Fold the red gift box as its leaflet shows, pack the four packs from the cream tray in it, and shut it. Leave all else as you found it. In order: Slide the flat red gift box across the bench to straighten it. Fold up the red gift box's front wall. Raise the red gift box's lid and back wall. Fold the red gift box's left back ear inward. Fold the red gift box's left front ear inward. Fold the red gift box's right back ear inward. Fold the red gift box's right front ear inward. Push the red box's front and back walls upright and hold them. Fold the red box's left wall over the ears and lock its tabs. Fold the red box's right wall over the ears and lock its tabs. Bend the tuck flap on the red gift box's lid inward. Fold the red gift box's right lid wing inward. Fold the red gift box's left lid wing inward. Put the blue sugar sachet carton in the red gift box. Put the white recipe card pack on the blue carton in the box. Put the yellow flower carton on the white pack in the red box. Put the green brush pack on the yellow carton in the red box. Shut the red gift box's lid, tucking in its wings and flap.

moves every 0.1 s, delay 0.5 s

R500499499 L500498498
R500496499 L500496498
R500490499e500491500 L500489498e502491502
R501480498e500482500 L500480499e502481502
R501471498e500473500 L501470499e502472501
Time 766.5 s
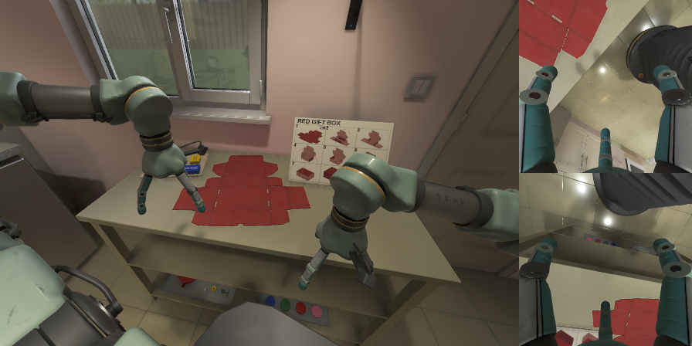C535 R540602309500600500411500546142t500418647i571541647m429541647e604551281 L445581341500600500589500454142t500582647i571459647m429459647e386514303 E527535

R501465498e500469500 L501465499e502468501
R500466498e500469500 L501466498e502468501
R500467499e499470500 L500467498e502469501
R500470499e499471500 L500470498e501471502
R500474499e500474500 L500474499e501473503
R500481498e500480500 L500481499e500478504
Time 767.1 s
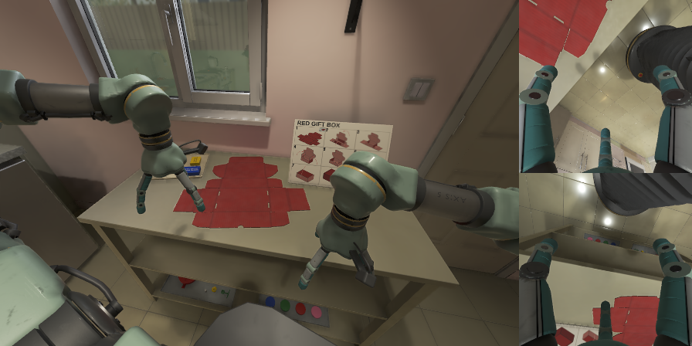C535 R540602309500600500411500546142t500418647i571541647m429541647e604549281 L445580341500600500589500454142t500582647i571459647m429459647e387512303 E527535

R501489498 Le501487504
hold
hold
hold
hold
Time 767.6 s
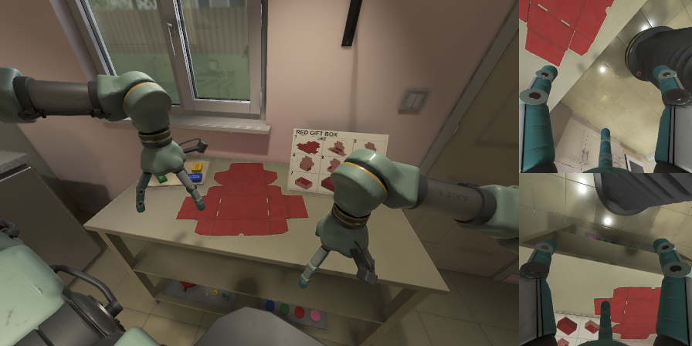C535 R540601309500600500411500546142t500418647i571541647m429541647e604549281 L445579341500600500589500454142t500582647i571459647m429459647e387512303 E527535

hold
Lt500505497i505497497m495497497
Lt500515491i513492492m487492492
Lt500522485i520488486m480488486
Lt500522484i519489485m481489485
Li513493489m487493489
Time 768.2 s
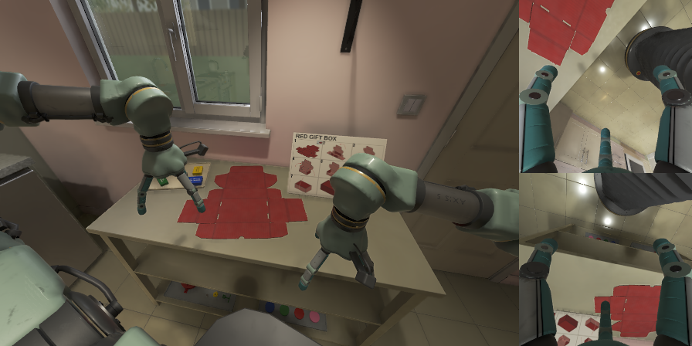C535 R540602309500600500411500546142t500418647i571541647m429541647e604551281 L445581341500600499589500454142t500582647i571459647m429459647e386514303 E527535

Lt500505495
hold
hold
hold
L499498498500499500500
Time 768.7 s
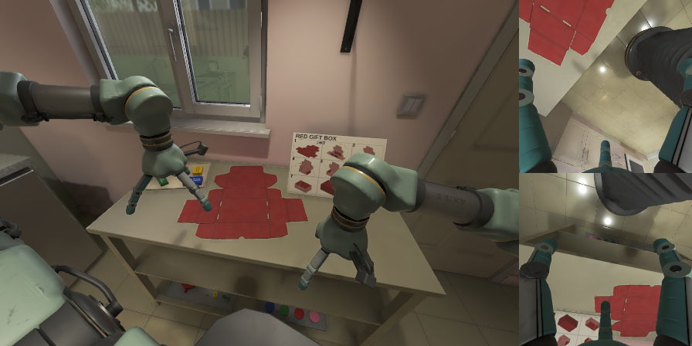C535 R540602309500600500411500546142t500418647i571541647m429541647e604551281 L445581341500600499589500454142t500609629i593446631m407446631e386514303 E527535

L497500499500496499500
L494502499500491499500
L490506500500485498500
L486510501499479497500
L484514501498474496500
L483518501497470496500
L484523501496466495500e482540498
L486528500494462495500e483546500
